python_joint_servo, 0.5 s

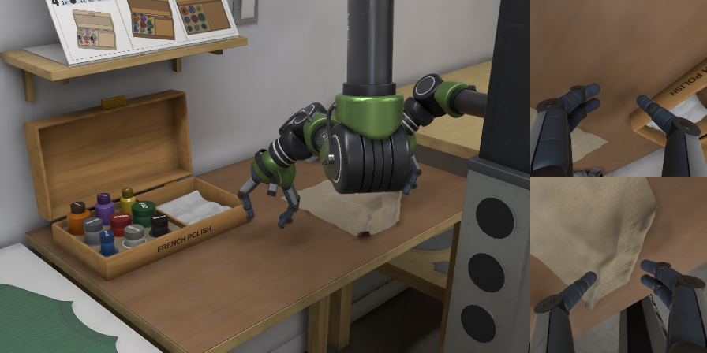R joints 13 -25 108 43 -71 99, 337 -202 891, 5 3 -100, -53 -84 -6, 61, tips 0 -40 146, 12 38 147, -12 39 146. L joints -32 -19 104 -47 -69 -90, 389 128 898, 20 -3 -98, 72 68 13, 51, tips 0 35 145, 12 -33 146, -12 -34 147. Torso joints 802. Base. Camera -586 964 1527, 70 -60 -39, -64 -76 1
right.servo_j([0.231, -0.434, 1.886, 0.747, -1.235, 1.719])
right.gripper.move(0.061)
right.move_thumb(0.000, -0.040, 0.146)
right.move_index(0.012, 0.038, 0.147)
right.move_middle(-0.012, 0.039, 0.146)
left.servo_j([-0.564, -0.331, 1.809, -0.819, -1.203, -1.576])
left.gripper.move(0.051)
left.move_thumb(0.000, 0.035, 0.145)
left.move_index(0.012, -0.033, 0.146)
left.move_middle(-0.012, -0.034, 0.147)
torso.move(0.802)
base.move(0.000, 0.000, 0.000)

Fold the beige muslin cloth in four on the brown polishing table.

right.servo_j([0.348, -0.361, 1.834, 0.711, -1.180, 1.851])
right.gripper.move(0.060)
right.move_thumb(0.000, -0.039, 0.146)
right.move_index(0.012, 0.038, 0.146)
right.move_middle(-0.012, 0.038, 0.146)
left.servo_j([-0.615, -0.150, 1.675, -0.739, -1.589, -1.080])
left.gripper.move(0.053)
left.move_thumb(0.000, 0.036, 0.145)
left.move_index(0.012, -0.034, 0.146)
